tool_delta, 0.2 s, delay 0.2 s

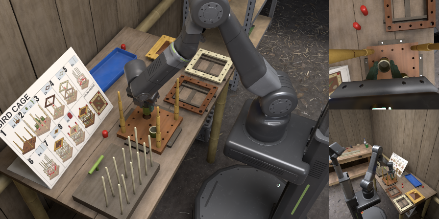R -65 1040 944, 11 97 22, 89 0 -46, 33. Base. Camera 1081, 0 75 67, 100 0 0

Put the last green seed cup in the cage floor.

R495500517500500500490 B500500500
